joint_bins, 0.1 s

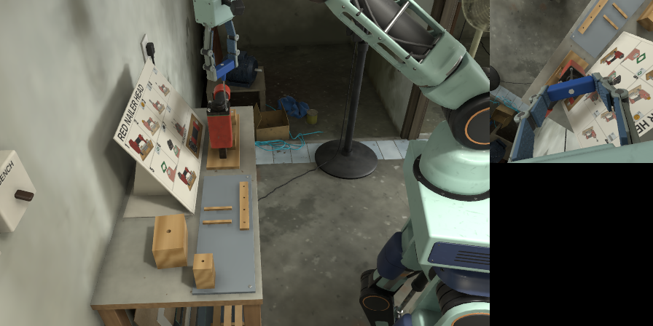R joints -2 49 -58 70 40 81 154, 549 -278 327, -1 -1 -100, 42 91 -1, 75. Torso joints 437. Base. Camera 293 633 783, 17 -75 -64, -98 -19 -4

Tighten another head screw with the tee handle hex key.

132 125 137 126 120 127 89 120 128 128 128 128
